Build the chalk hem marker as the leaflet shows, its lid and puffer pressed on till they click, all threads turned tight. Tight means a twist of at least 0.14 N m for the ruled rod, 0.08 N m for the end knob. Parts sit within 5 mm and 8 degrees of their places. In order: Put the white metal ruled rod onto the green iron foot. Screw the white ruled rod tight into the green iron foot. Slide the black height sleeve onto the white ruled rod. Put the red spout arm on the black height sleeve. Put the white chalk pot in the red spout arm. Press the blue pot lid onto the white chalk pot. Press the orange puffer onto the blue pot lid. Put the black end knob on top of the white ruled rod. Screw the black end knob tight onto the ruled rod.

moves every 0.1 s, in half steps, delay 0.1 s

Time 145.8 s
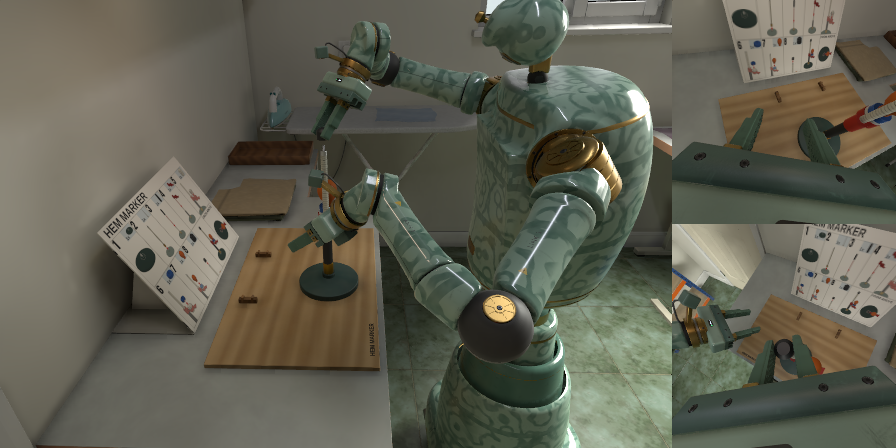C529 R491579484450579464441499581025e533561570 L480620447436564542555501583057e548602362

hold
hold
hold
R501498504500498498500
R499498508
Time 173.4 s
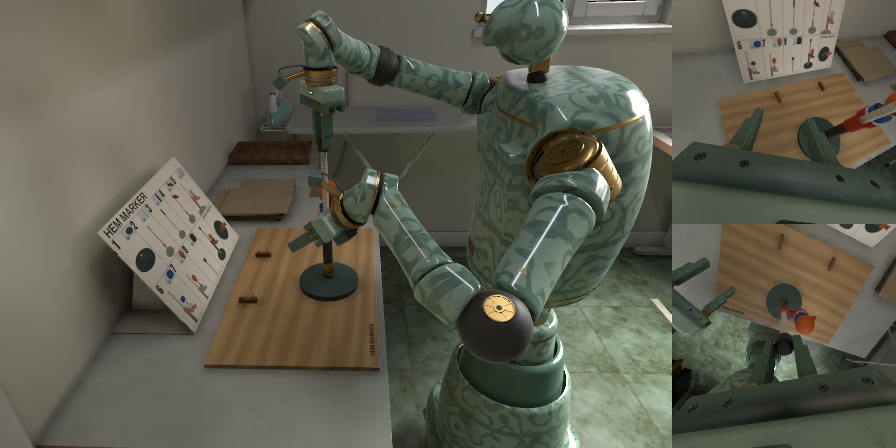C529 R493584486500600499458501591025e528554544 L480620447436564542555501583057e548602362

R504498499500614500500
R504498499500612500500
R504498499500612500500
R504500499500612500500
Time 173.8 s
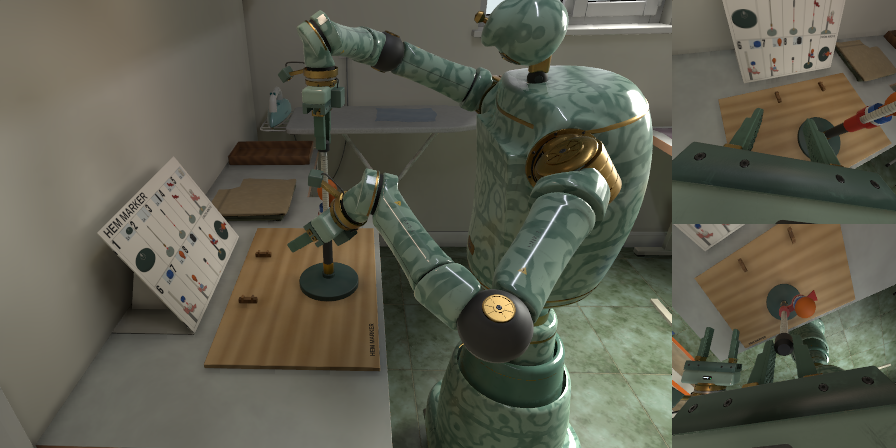C529 R493585486500600500537500593025e532545545 L480620447436564542555501583057e548602362

R504500499500614500500
R504500499500614498500
R504500499500612498500e509482495
R504500499500612500500e502496498
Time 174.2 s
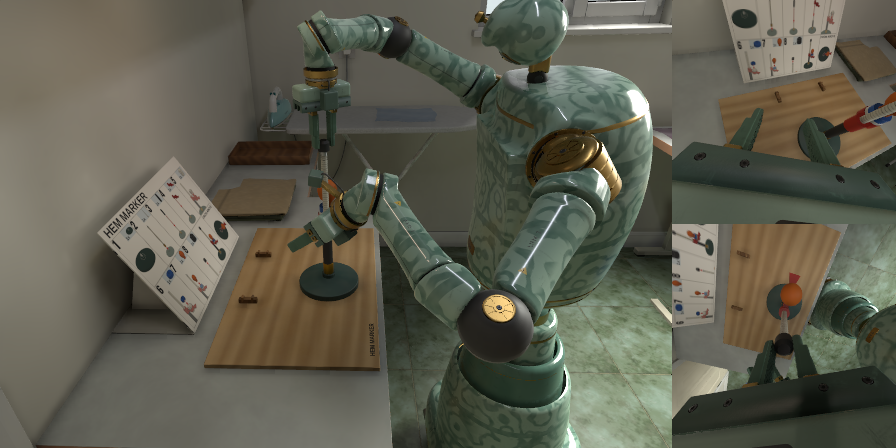C529 R493585486500600500594500535025e535538544 L480620447436564542555501583057e548602362

R504500499500614500500e498502498
R504500499500614500500e495504497
R504500499500612500500e502496498
R504500499500614500500e502496498
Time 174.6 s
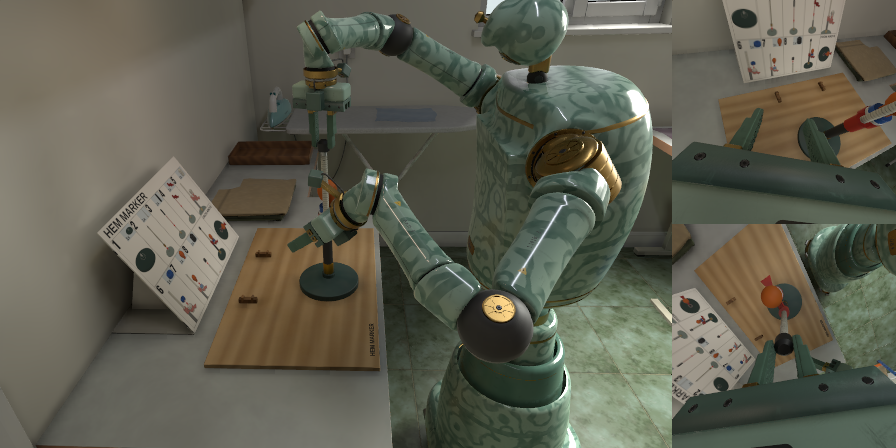C529 R493585486500600500590500455025e536537544 L480620447436564542555501583057e548602362

R504500499500614500500e500500500
R504500499500614500500e498502498
R504500499500606500500e500502502
R504500499500568500500
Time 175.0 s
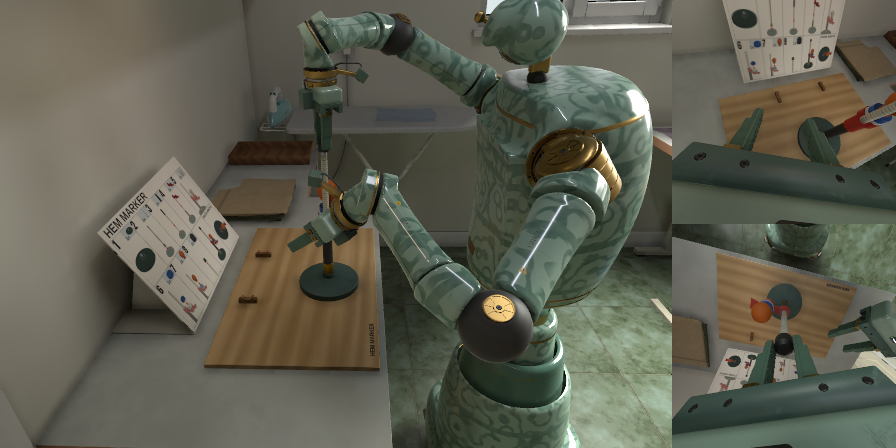C529 R493585486500600500528500404025e536537543 L480620447436564542555501583057e548602362

R504500499500526500500
hold
hold
R504500499500520500490e496506501
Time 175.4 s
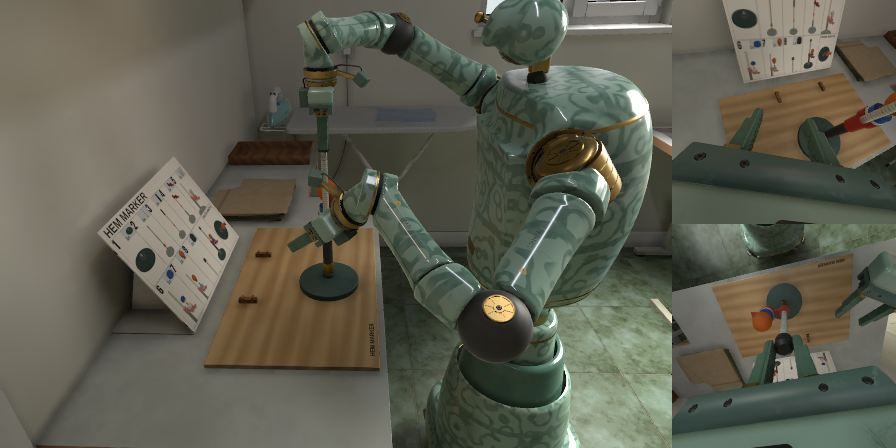C529 R493585486500600500497500400025e536536543 L480620447436564542555501583057e548602362

R504498499500542498500
R504498499500550498500e502498500
R504498497500546500500e498504500
R504498499500530500500
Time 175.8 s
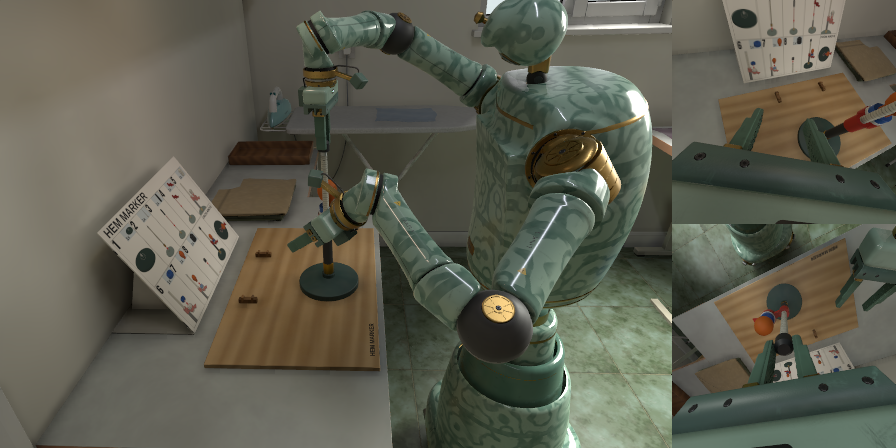C529 R493585486500600500473500404024e536536543 L480620447436564542555501583057e548602362

hold
hold
R504498499500514500500
R504498499500524500500e500500500
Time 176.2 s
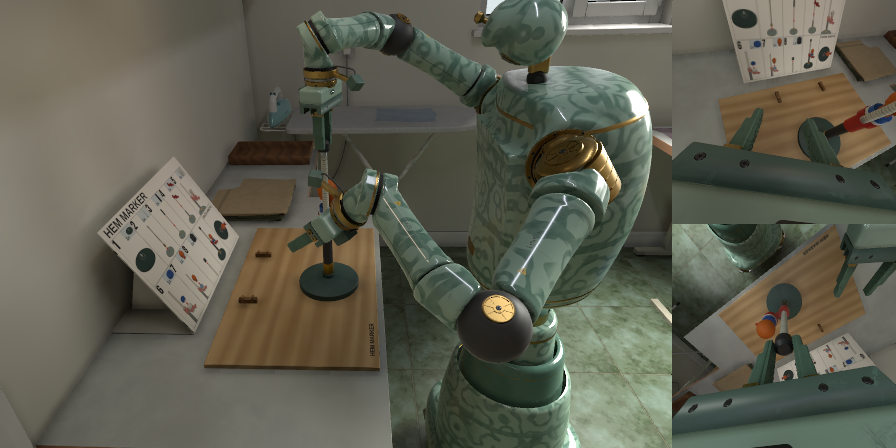C529 R493585486500600500460500408024e536537543 L480620447436564542555501583057e548602362

R504498499500518500500
hold
hold
R504498499500500500523
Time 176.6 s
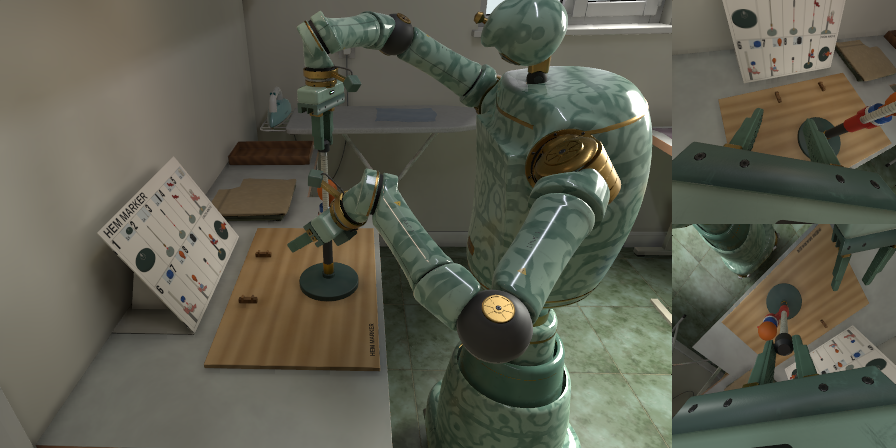C529 R493585486500600500450500414024e536537544 L480620447436564542555501583057e548602362

hold
hold
hold
hold
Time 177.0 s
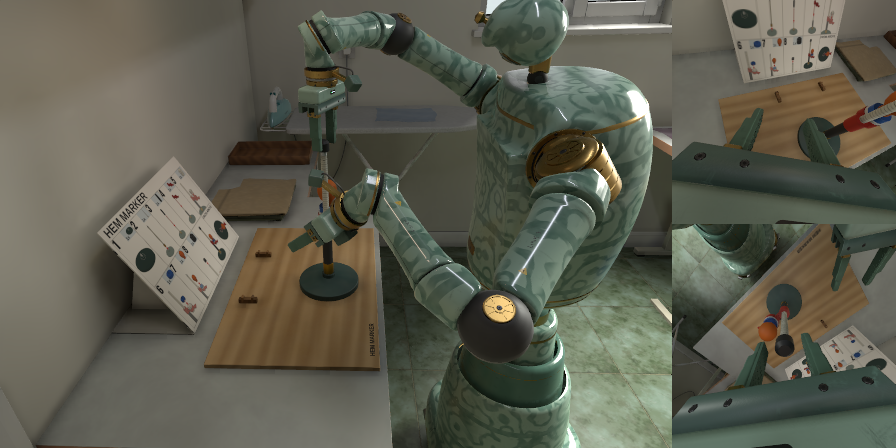C529 R493585486500600500450500414047e536536543 L480620447436564542555501583057e548602362

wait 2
R502486500
R502474500
R501462504
R500460514501500504503e507488505
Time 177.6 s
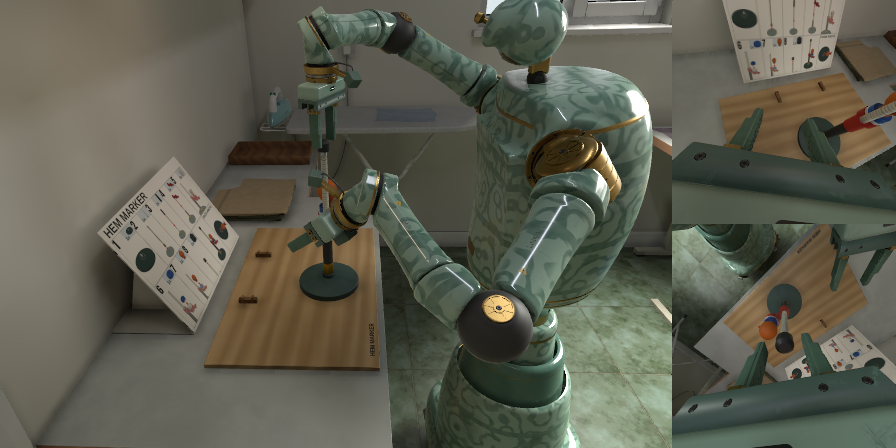C529 R493582486500600499450500414047e537535543 L480620447436564542555501583057e548602362

R498468537506498511500e508488527
R499484559511496517505
R504496576513494520500
R509504584511494521504
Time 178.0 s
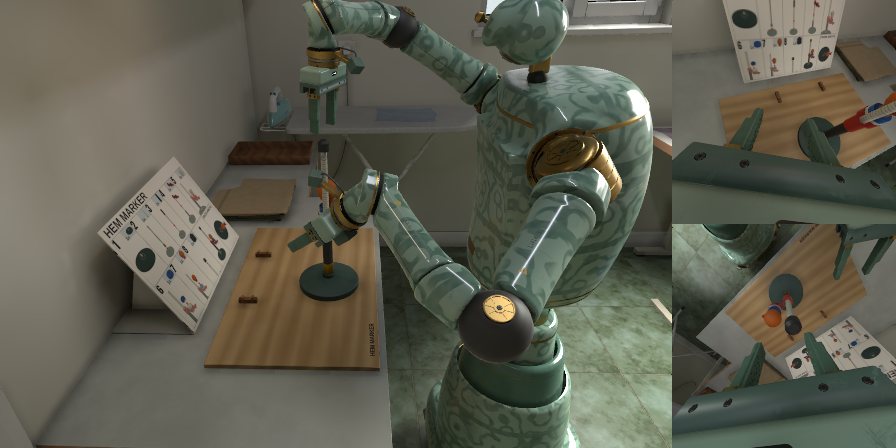C529 R493576493493600503451500413055e539533548 L480620447436564542555501583057e548602362

R524514579503498504500
R539522571492504485500
R540520561488506478500
R532516552489506479500
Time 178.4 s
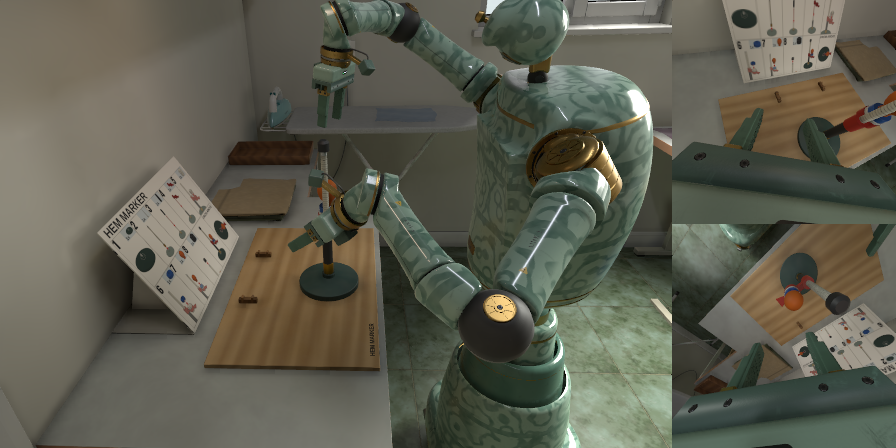C529 R497579509489599505452499412059e543533565 L480620447436564542555501583057e549602362

R522508535494504487500
R512504522497502492500
R506502511499500496500
hold
